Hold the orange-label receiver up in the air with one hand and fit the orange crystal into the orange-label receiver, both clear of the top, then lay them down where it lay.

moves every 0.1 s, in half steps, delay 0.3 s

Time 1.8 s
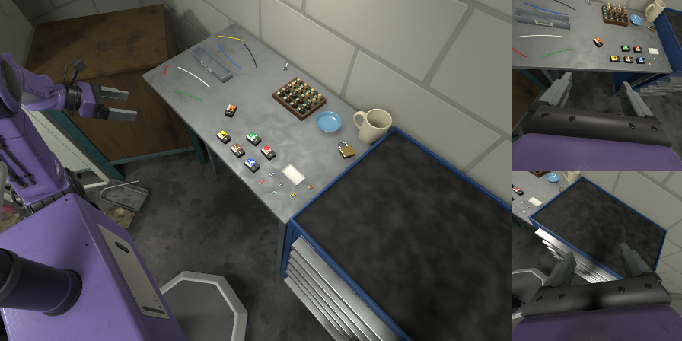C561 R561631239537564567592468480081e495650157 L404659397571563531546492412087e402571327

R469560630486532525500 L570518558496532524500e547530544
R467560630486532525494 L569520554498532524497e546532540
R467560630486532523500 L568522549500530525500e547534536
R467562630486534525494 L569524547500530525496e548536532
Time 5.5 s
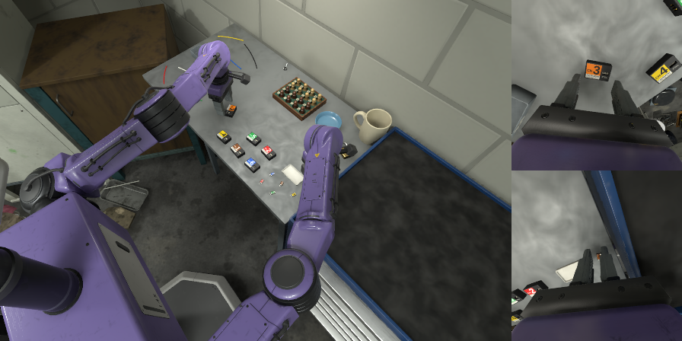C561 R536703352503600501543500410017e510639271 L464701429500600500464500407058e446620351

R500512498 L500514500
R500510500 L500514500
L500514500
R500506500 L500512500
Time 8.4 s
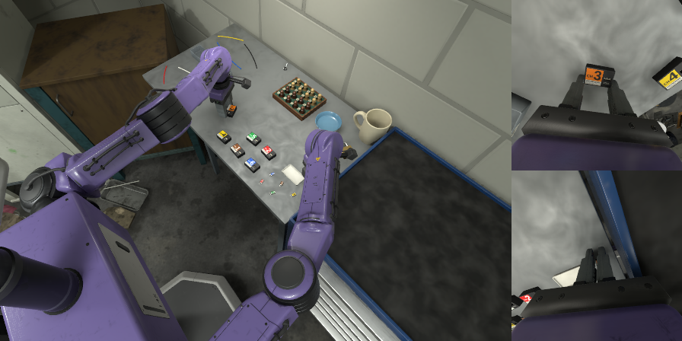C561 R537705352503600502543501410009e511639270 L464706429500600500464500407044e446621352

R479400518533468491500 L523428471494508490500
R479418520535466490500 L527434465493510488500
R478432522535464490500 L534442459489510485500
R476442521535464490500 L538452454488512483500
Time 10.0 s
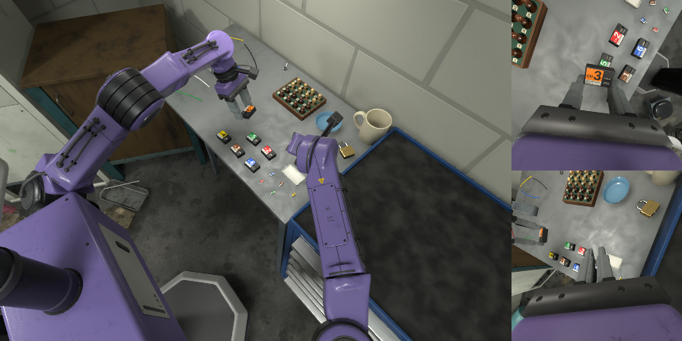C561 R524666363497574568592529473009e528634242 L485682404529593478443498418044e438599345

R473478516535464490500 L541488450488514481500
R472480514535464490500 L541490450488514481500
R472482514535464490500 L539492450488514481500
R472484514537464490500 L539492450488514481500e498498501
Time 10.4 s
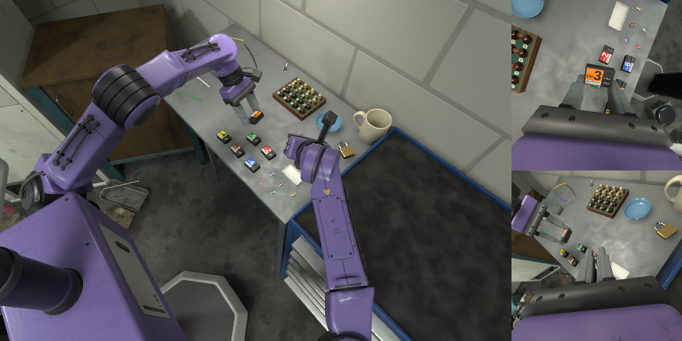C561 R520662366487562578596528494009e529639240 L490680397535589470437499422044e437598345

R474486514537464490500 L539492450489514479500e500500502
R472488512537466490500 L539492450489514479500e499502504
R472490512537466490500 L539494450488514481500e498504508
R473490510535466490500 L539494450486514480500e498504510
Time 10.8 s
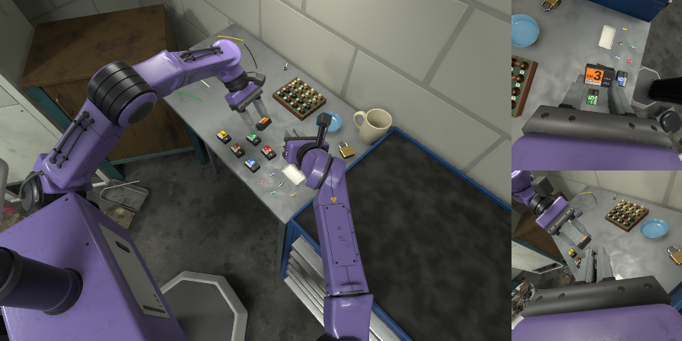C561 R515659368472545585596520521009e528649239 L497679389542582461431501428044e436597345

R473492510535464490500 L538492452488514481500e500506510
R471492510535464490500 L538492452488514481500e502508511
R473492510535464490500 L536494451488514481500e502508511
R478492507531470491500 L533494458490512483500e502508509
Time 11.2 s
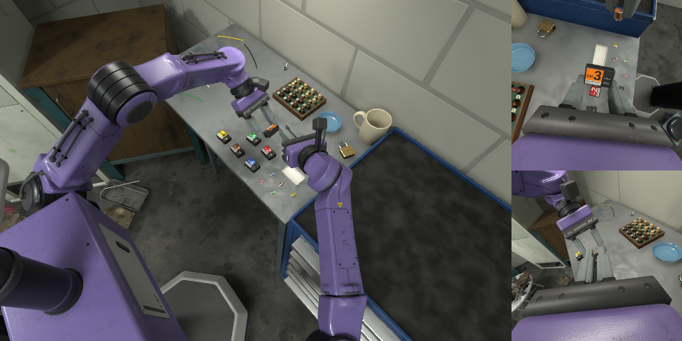C561 R511657370460533586592510539009e527656241 L503678382547575453426504433044e436597346

R483494504526478494500 L524496467491510486500
R487496503517486498500
L507498489
hold
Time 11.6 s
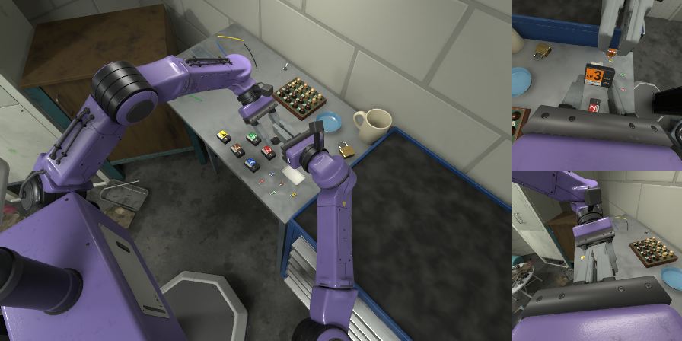C561 R507656372444519581582495557009e522663247 L509677373550566444421508439044e436599347

hold
hold
hold
hold
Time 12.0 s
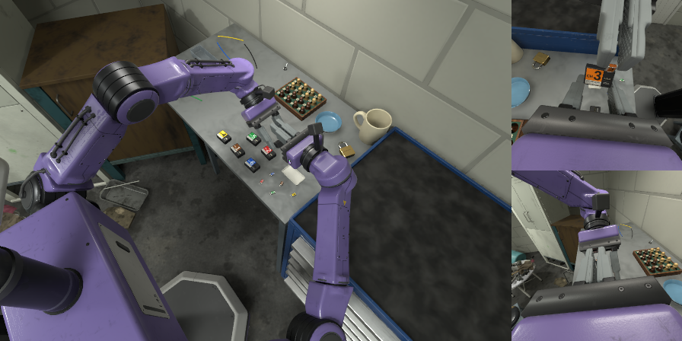C561 R506656372441514579579492560009e521665248 L510677372551564442421509440044e436599348

R498504501492502492500
R495508503485502486500
R492514506476504480500
R492518506471506477500
R490520508469506474500
R492520506468506472500
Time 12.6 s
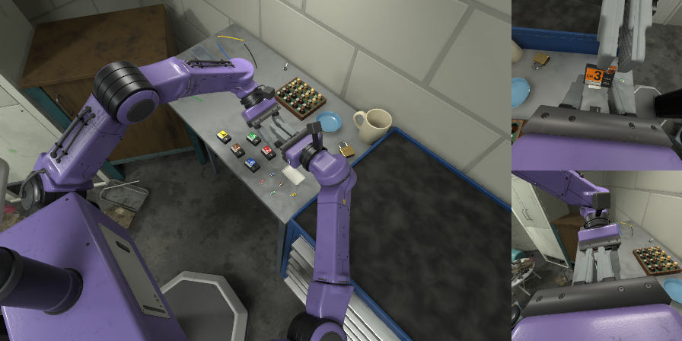C561 R505656372442520579579491560009e523661248 L510677372551564442421509440044e436599348

R492520506468506472500
R492518506466508471500
R492520506466508471500
R493520504466508471500
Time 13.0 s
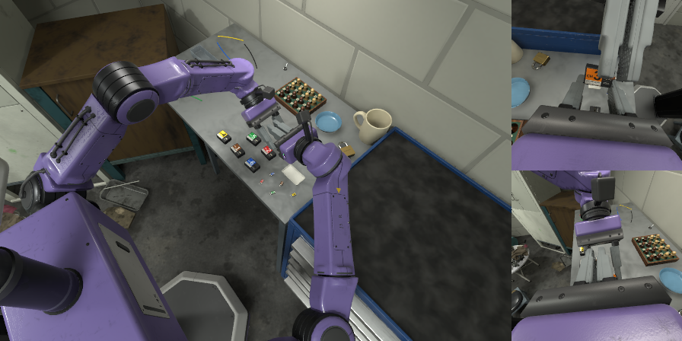C561 R504659373447538576580490560009e524654250 L510677372551564442421509440044e436599348

R495520503468506472500
R498520501469506474500
R503518497475506477500
R504518493483504486500
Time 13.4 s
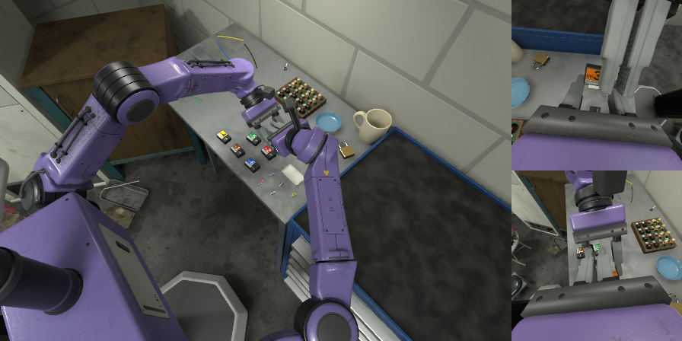C561 R503663374457559569580489559009e523644254 L510677372551564442421509440044e436599348

R506512491490502491500
hold
R503504497
hold
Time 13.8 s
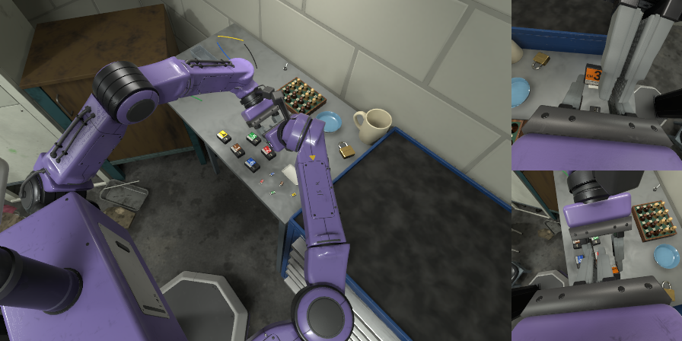C561 R503666374468573561581488558009e521637258 L510677372551564442421509440044e436599348

R500500500
hold
hold
hold
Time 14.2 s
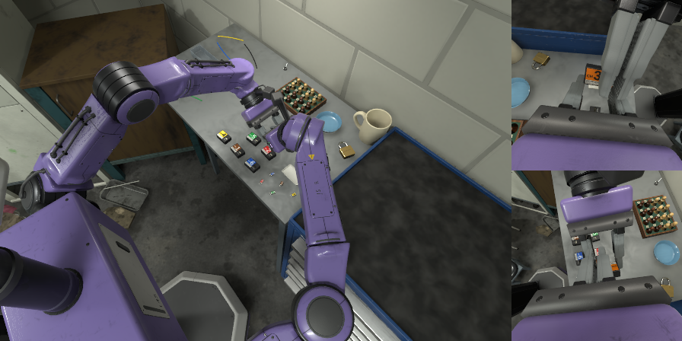C561 R503667374469574559581488558009e521636258 L510677372551564442421509440044e436599348

hold
R500500500502502500500
R500502500
R502504499
R503504497
R503504495
R503504495
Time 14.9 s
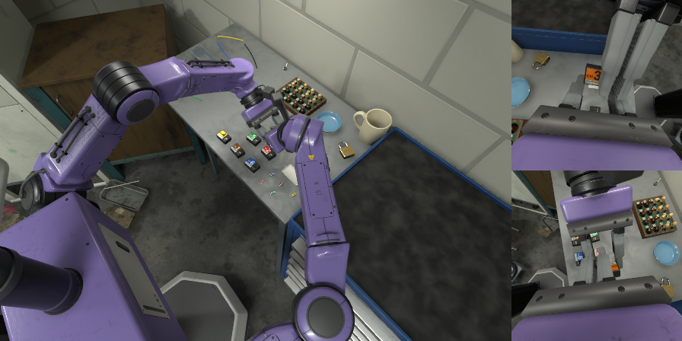C561 R503667374469574560581487557009e521636257 L510677372551564442421509440044e436599348

R503504495
R503506495
R503506495
R503506495
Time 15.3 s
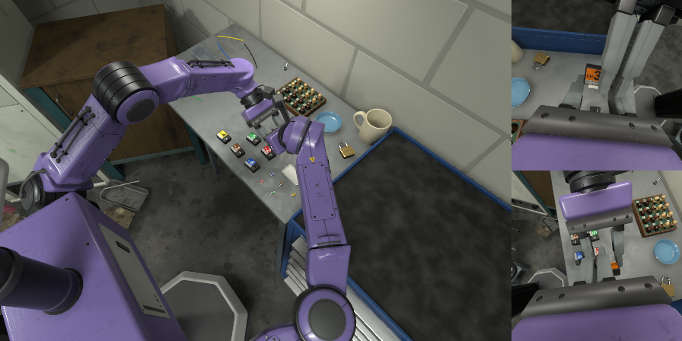C561 R504668373469574560581487557009e521637256 L510677372551564442421509440044e436599348

R505506495
R505506495
R506508493
R506508493
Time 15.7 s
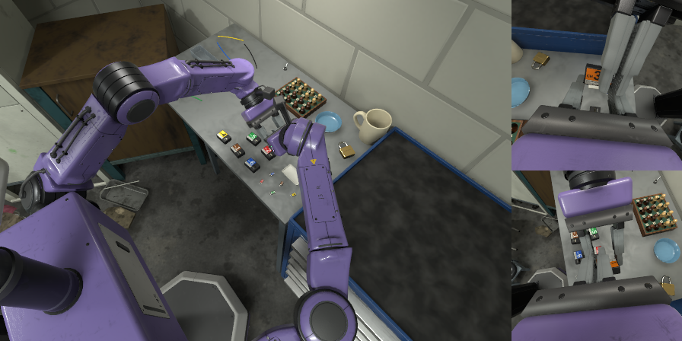C561 R504668372469574560581487557009e522637256 L511677371551564442421509440044e436599348

R508510494
R508510492
R508510492
R508510492498502500500
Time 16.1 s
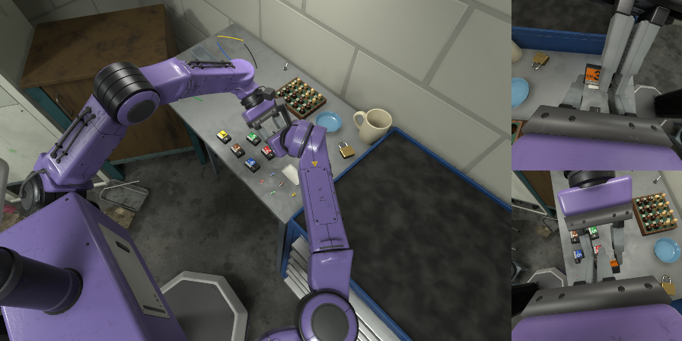C561 R505669372469573560581487557009e522638255 L511677371551564442421509440044e437599347

R508508492
R508510492
R500500500500500500500 L500500500500500500500
R500500502498500500500
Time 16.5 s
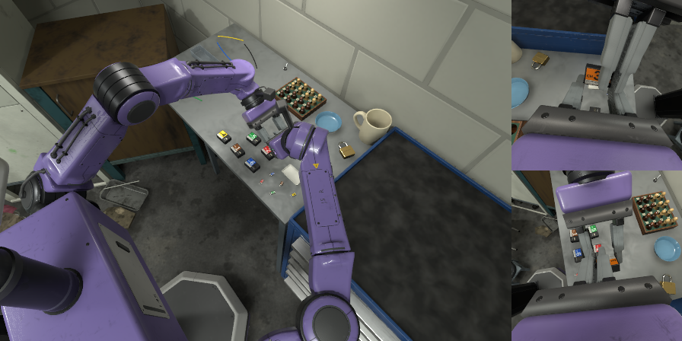C561 R506670371469573561581487557009e523638254 L511678371551564443421509440044e437599347

hold
hold
hold
hold
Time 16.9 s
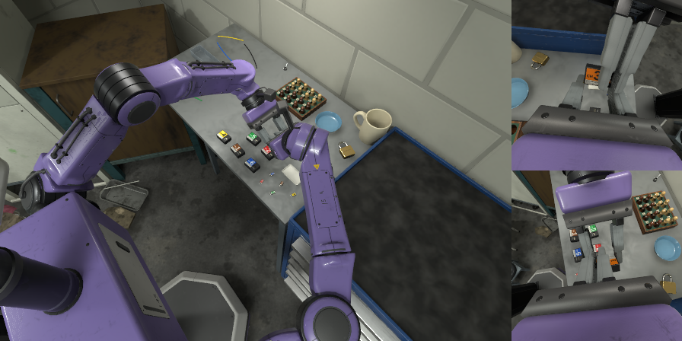C561 R506670371469573561581488557009e523639254 L511678371551564443421509440044e437599347

R500498500
hold
R498498501
hold
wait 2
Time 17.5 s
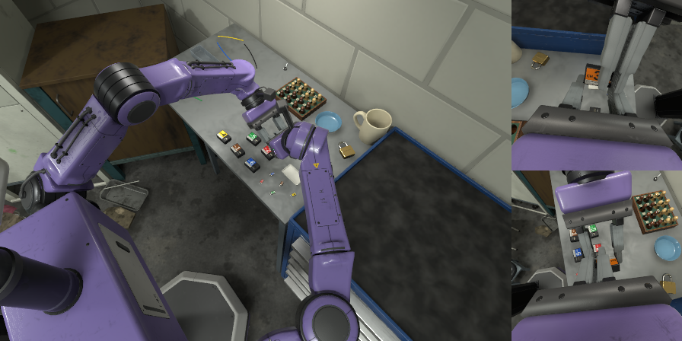C561 R506670371469574560581488557009e523638255 L511678371551564443421509440044e437599347

R500500500500500500511
R500498498
R501494496
R502486492 L498500501
R505462472 L488500516503496505500
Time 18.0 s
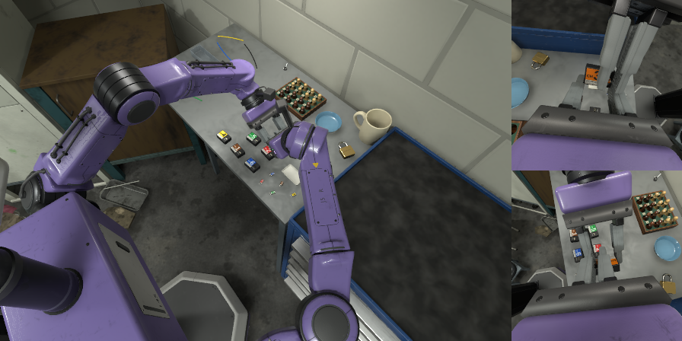C561 R505669371469574560581488557020e523638255 L511678371551564443421509440044e437599347

R510440449498500500510 L474502533507490512500
R517436420 L456504557513484522500
R520444398496500499521 L439506576518478529500e499490487
R524458382496500499500 L427508590521476534500e501492486
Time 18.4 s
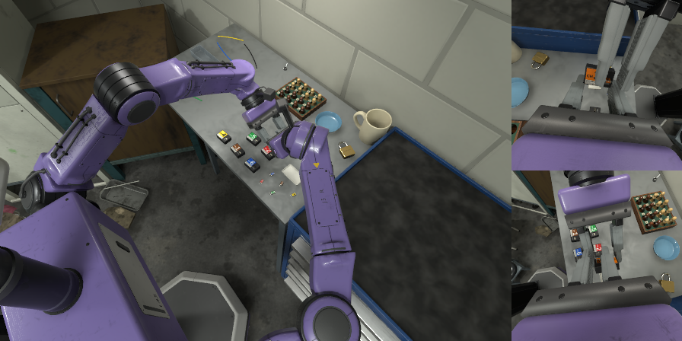C561 R506666369469574560581487557030e524636252 L510678372551565443421509439044e436599347

R525464377494500499521 L423510597522474536500e505496487
R528468375494500499500 L421512598522472536500e506502491
R525470378494500499522 L421516600524472537500e509508496
R521476394 L419524600524472537500e512516501
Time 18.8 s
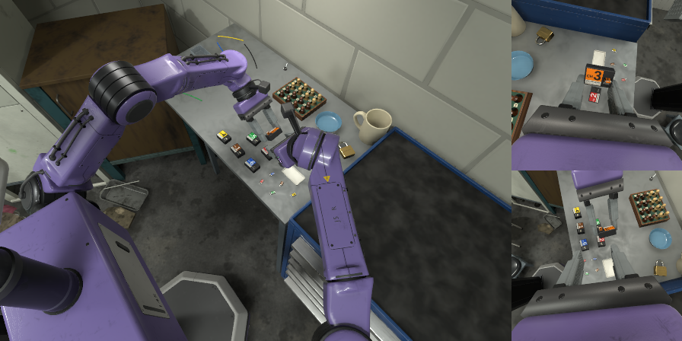C561 R509658356470574560581487557051e528633241 L502679382547575453426504433044e436597346

R516480415496498499500 L419532600524472539500e517524506
R511488445 L418540602524472539500e520534513
L416546601522472538500e521542517
L416550601524474537500e522548522
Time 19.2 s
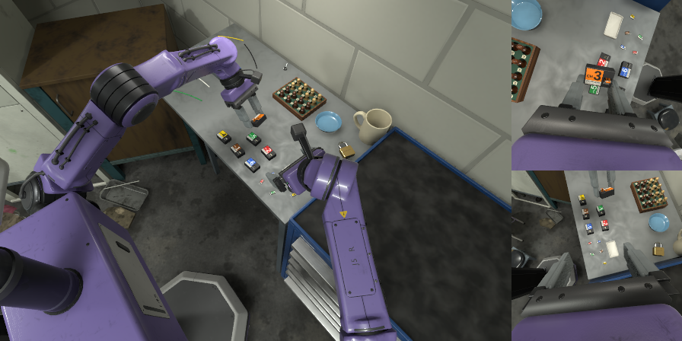C561 R513653336471576558582488557094e531631221 L489682399535589471438499421044e437599346

L417556599524474537500e521554524
L422570593522474536500e522564528
L429582582521476534500
L448582562516480527500
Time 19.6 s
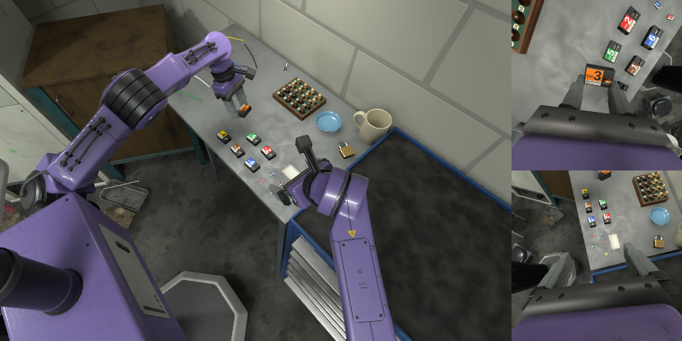C561 R514652331471577557581488557094e531631218 L476689415519597486451497413044e440606349

R500502500 L466570539512488517500
L483550521
L492530506
L498516501
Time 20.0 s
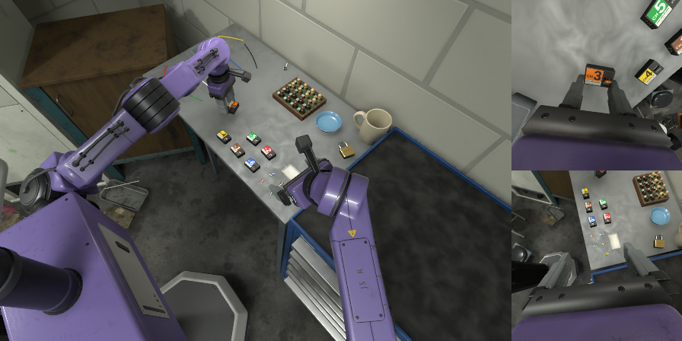C561 R514652331471577557581488557094e531631218 L466699426505600496462498408044e443614353

hold
L500506500
L500504500500498500500
hold
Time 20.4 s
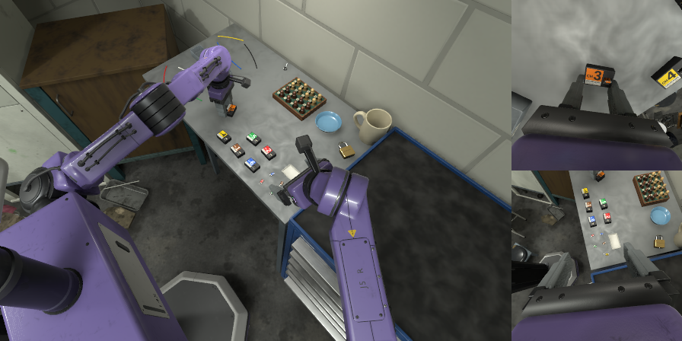C561 R514652331471577557581488557094e531631218 L464705429501600500464500407044e444618354

hold
hold
L500502500500500500514
hold
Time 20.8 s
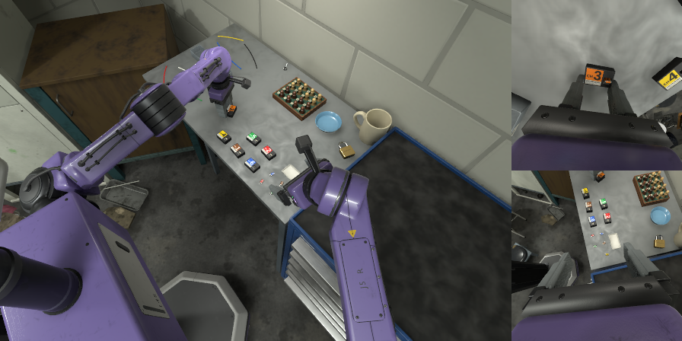C561 R514652331471577557581488557094e531631218 L464706429501600500465500406044e444618354

hold
hold
L500496500
L500484500
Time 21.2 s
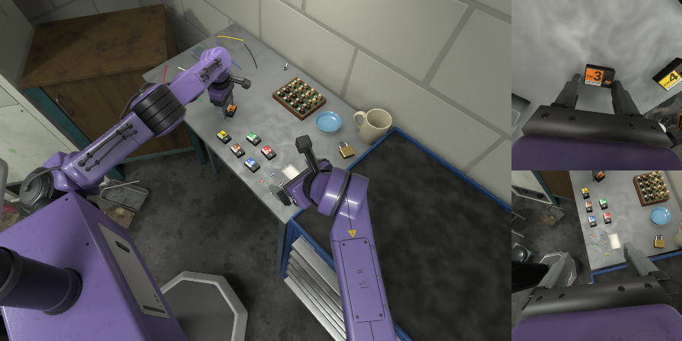C561 R514652331471577557581488557094e531631218 L464706429501600500465500406058e444618354

L498466500
L490436498
L476408496e491450477
L450398494
L426400493500500500518
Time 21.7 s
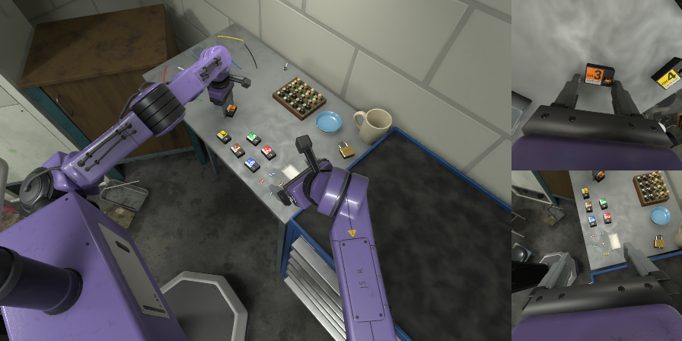C561 R514652331471577557581488557094e531631218 L464704429501600500465500406058e443617354

L405408492
L399416490500500502528
L409430493
L428446493
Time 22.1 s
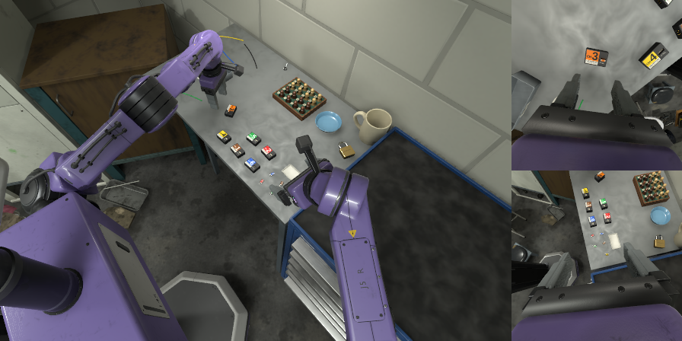C561 R514652331470577557581488557094e531631218 L458690428501600500465501406066e441608350

L452466495
hold
hold
hold
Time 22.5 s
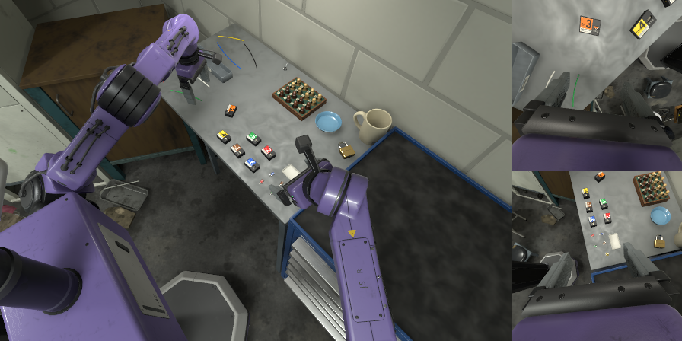C561 R514652331470577557581488558094e531631218 L443677427501600501465501406094e437598346

hold
hold
hold
hold
